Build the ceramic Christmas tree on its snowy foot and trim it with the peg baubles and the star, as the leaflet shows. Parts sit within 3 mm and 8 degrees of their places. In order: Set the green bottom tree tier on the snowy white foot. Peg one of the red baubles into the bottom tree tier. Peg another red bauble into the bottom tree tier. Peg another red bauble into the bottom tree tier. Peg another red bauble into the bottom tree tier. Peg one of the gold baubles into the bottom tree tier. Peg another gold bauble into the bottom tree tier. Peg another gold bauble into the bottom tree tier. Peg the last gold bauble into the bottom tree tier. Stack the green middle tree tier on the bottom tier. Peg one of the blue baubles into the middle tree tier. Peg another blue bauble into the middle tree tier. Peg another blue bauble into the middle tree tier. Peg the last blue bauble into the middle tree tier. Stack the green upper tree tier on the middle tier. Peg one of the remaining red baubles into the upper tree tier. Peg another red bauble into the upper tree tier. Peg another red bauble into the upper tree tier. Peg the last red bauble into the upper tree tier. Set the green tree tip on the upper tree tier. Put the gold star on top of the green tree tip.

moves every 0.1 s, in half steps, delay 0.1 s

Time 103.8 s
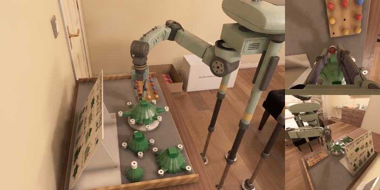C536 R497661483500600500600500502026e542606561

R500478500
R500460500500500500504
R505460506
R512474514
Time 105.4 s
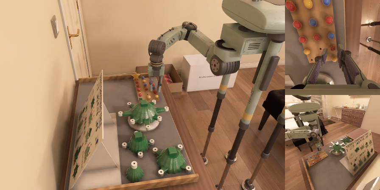C536 R518672508500600500600500502030e570615582

R500522500e500510503
hold
hold
hold
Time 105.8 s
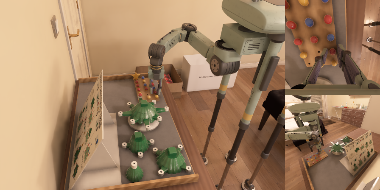C536 R518675509500600500600500502030e570617582

hold
R500500500500500500483
hold
hold
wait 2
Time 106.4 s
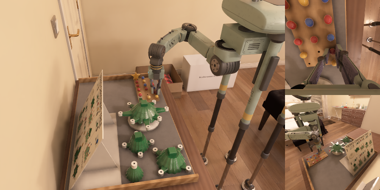C536 R518675509500600500600500502018e570617582

hold
R500500500500500500493
R500500500500500500504
R500488500
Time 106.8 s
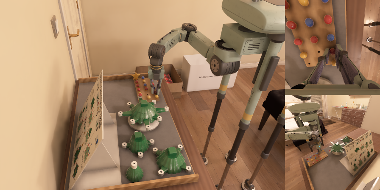C536 R518675509500600500600500502017e570617582

R500466500
R499452492
R498454476
R493454452e456466473
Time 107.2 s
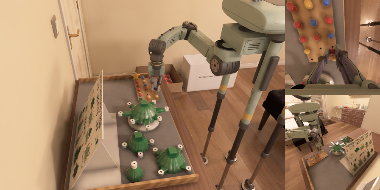C536 R518667506500600500600500502017e568613581

R487454426e435456457
R487454406e421456445
R485454398e417458434
R484454397e421460428
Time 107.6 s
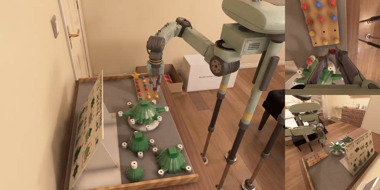C536 R516659491500600501600500502017e557606574

R484456397e428462423
R487458399e435464420
R487462409e447468427
R489468420e456474431
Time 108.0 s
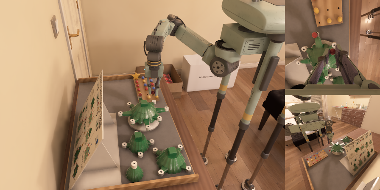C536 R513649470500600501600500502017e542598557

R490480436e467484444
R492490447e473492456
R493494452e478492459
R491502441e465512450
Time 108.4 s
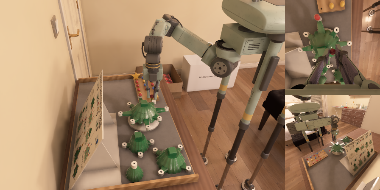C536 R511645457500600500600500502017e534594545

R488512425e451532432
R487524409e450528416
R487534399e458514408
R487534406
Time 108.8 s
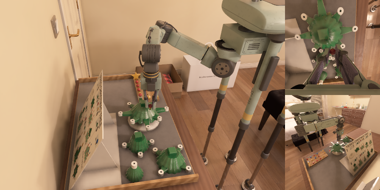C536 R508649440501600501600499502017e525597531

R488530422
R492520447
R496508475
hold
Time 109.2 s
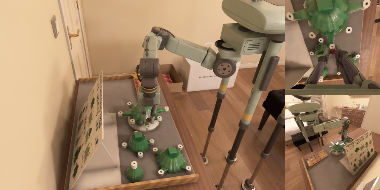C536 R506654426500600501600500502017e520600515

hold
hold
hold
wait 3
R500510503
